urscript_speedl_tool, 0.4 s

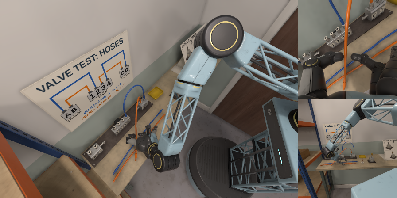R -66 744 269, -49 63 59, 87 39 31, 18, tips 0 -22 157, 30 124 157, 0 20 160, -30 123 159. Camera 831, 1 82 57, 100 -1 0

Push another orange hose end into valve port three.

speedl(in_tool([-0.062, -0.020, -0.069, -0.37, -0.09, 0.04]), a=5)
rq_move(223)
set_thumb([0.000, 0.000, 0.000])
set_index([0.000, 0.000, 0.000])
set_middle([0.000, 0.000, 0.000])
set_ring([0.000, 0.000, 0.000])
